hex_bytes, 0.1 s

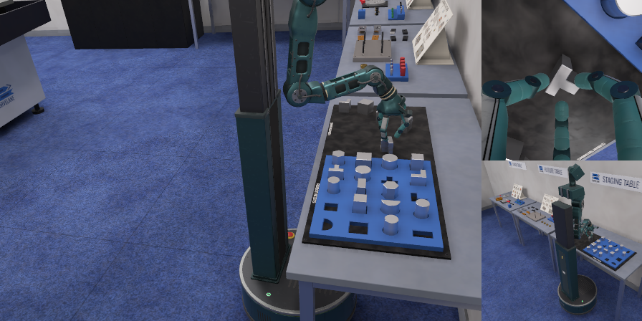R 473 808 1446, 1 100 0, -99 1 16, 37, tips 0 -27 153, 23 13 153, -24 14 152. Base. Camera 1708, -5 51 86, 100 10 0

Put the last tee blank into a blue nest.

7FD80085D800800800BF5800800800800800800800800800800800800
